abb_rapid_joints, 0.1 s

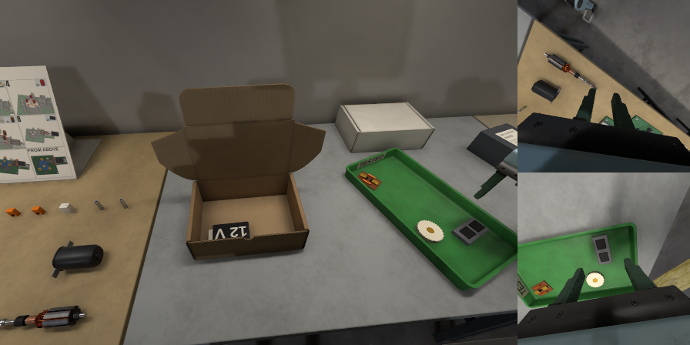R joints 116 87 -93 103 90 -89 -97, 407 -525 112, 1 1 -100, -92 -39 -1, 71. L joints 131 110 -91 135 96 -105 51, 251 473 170, 1 1 -100, -42 91 0, 30. Torso joints 436. Base. Head -5 46. Camera 177 -7 499, 69 -6 -72, -9 -100 0
T_ROB_R: MoveAbsJ [115.9,86.9,-93.0,102.8,90.5,-89.1,-97.0], vmax, fine, tool0;
T_ROB_R: g_MoveTo 71.2;
T_ROB_L: MoveAbsJ [131.1,110.4,-91.2,135.5,96.3,-105.0,50.6], vmax, fine, tool0;
T_ROB_L: g_MoveTo 29.5;
Set_torso [436.5];
Set_base [0.0,0.0,0.0];
Set_head [-5.0,46.1];

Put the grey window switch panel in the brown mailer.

T_ROB_R: MoveAbsJ [113.2,87.1,-94.3,101.9,89.0,-85.4,-98.6], vmax, fine, tool0;
T_ROB_L: MoveAbsJ [131.1,110.4,-91.2,135.4,96.2,-105.0,50.5], vmax, fine, tool0;
